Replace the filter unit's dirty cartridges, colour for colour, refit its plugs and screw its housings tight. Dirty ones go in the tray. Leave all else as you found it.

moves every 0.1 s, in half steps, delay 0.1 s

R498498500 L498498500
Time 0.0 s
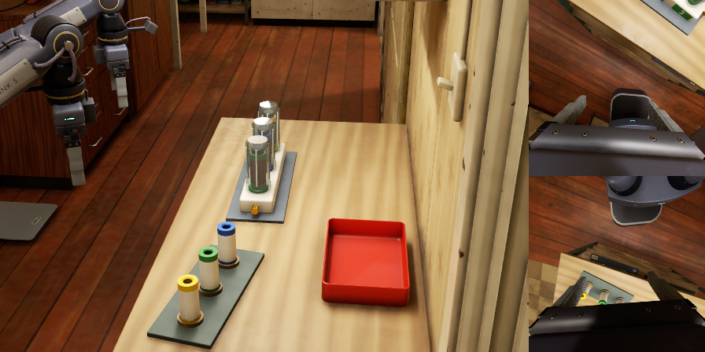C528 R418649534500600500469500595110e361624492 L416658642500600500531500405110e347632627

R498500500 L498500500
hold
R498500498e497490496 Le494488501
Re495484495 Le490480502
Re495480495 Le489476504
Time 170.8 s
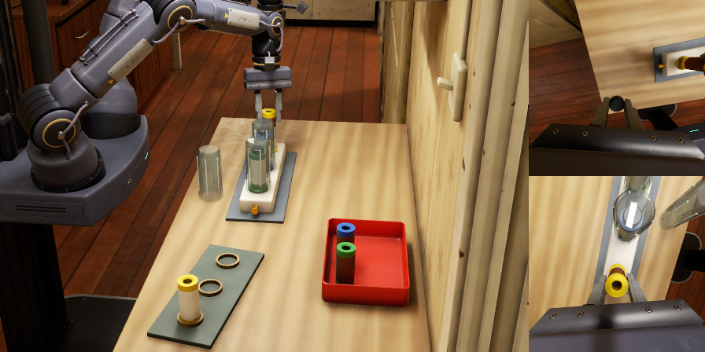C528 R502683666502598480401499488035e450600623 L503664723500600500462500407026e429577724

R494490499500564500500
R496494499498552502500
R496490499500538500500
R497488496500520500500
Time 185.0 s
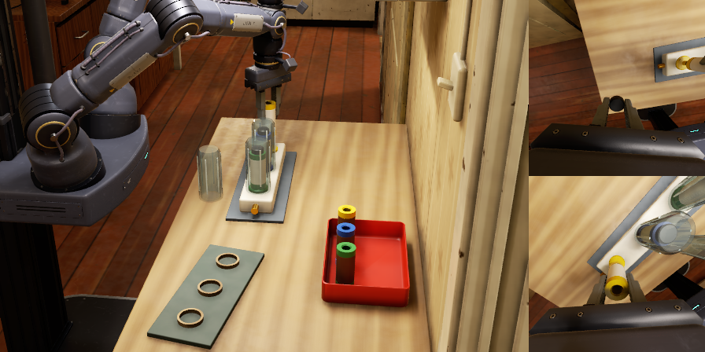C528 R501681668500600500426500433034e455601608 L502664723500600500462500407026e430576724

hold
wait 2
R497498496
hold
hold
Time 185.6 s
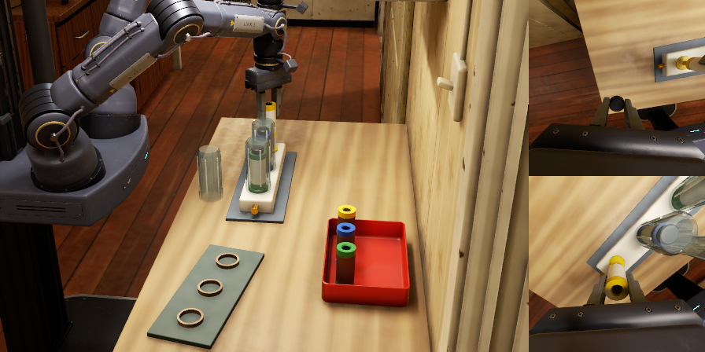C528 R501681667500600500426500433034e455602608 L503664723500600500462500407026e430576724

hold
R498506498
R498514498
R497520496
R497522496
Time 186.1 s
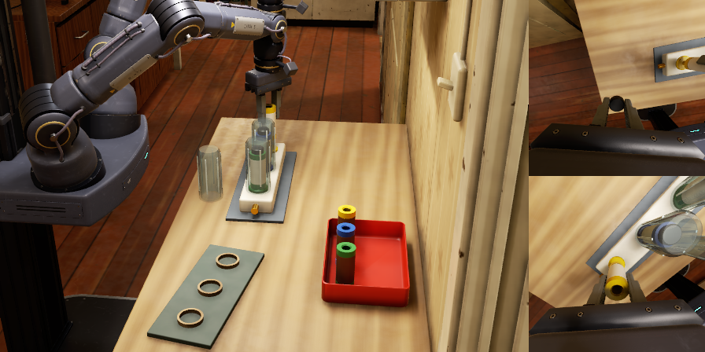C528 R501683667500600500426500433034e456602608 L503664723500600500462500407026e430576724

R498524498
R498522498
R498526498
R498532498
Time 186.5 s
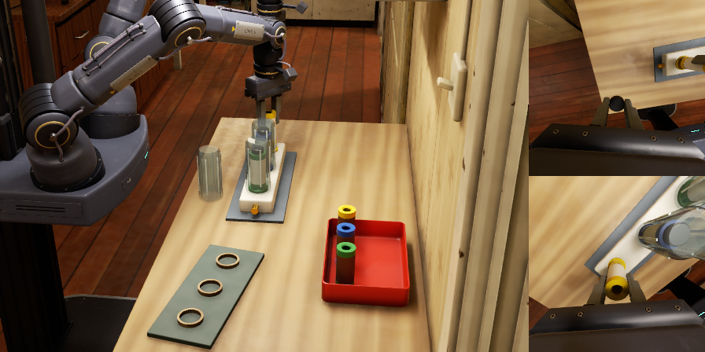C528 R501687667500600500426500433034e456603608 L502664723500600500462500407026e430576724

R498534498
R497530496
R497526496
R497524496
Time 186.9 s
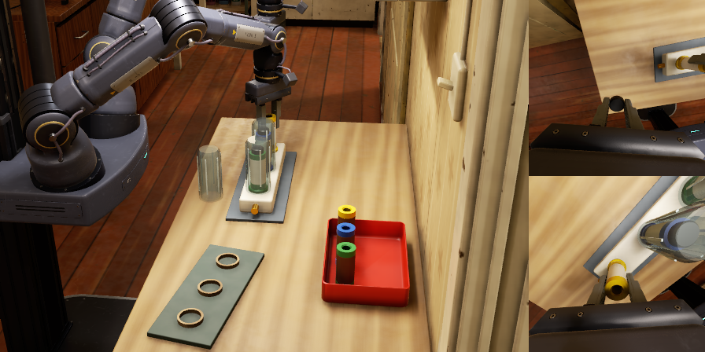C528 R501689667500600500426500433034e457604608 L502664723500600500462500407026e430576724

R497518496
R497510496
R497504496
R497496496
hold
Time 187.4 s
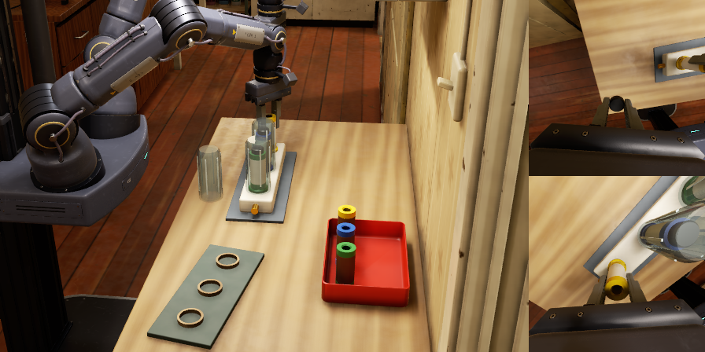C528 R501689667500600500426500433034e457604608 L503665723500600500462500407026e430577724

hold
R497496496500500500518
R497498496500500500522
hold
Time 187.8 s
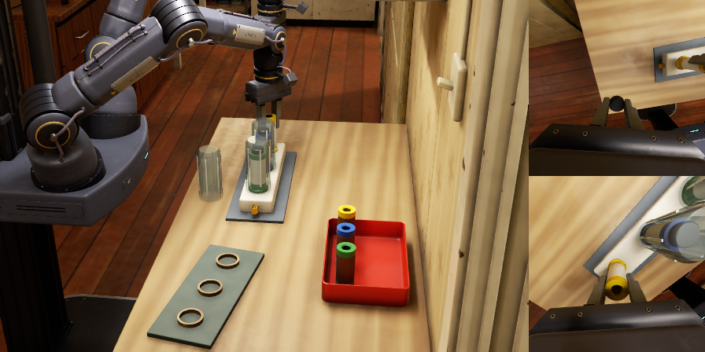C528 R501689667500600500426500433034e457604608 L503664723500600500462500407026e430577724

hold
hold
R498496500
R498486500
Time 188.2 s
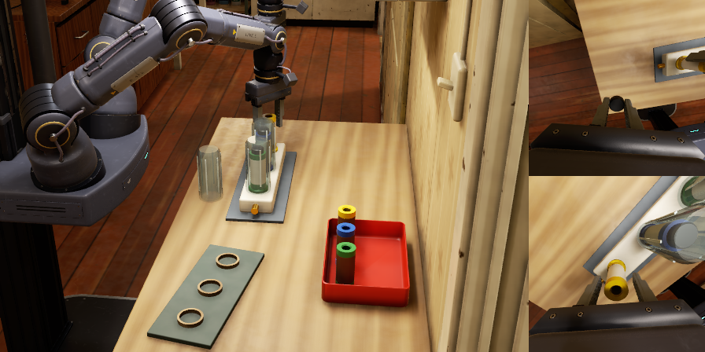C528 R501689667500600500426500433056e457604608 L503664723500600500462500407026e430576724

R498474498 L497498496
R498462498 L497500486
R498456498500498500500 L498500470
R493462493500492500500 L498504443
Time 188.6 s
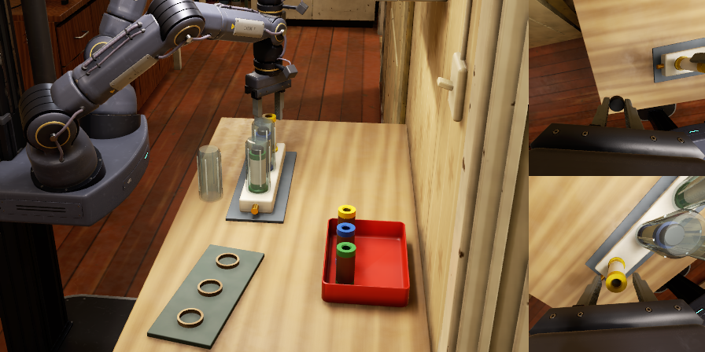C528 R501683667500600500426500433056e456602607 L503665722500600500462500407026e430576724

R485470485500482500518 L497506417
R469478463500466500500 L496508401
R453484444500454500500 L496508393500500498500
R439490426500446500500e472468416 L497508387
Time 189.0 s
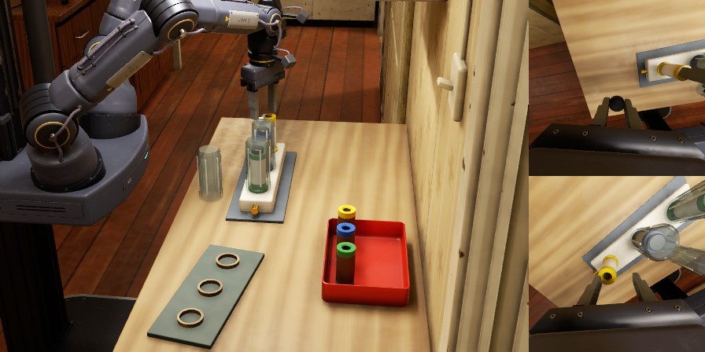C528 R497677662500600500440500420056e453598603 L502666704500600500462500407026e431576720

R432496417500442500500 L495508389
R429502414500442500500 L497508389
R427504416500444500500 L496508395
R427506416500446500500 L497508409
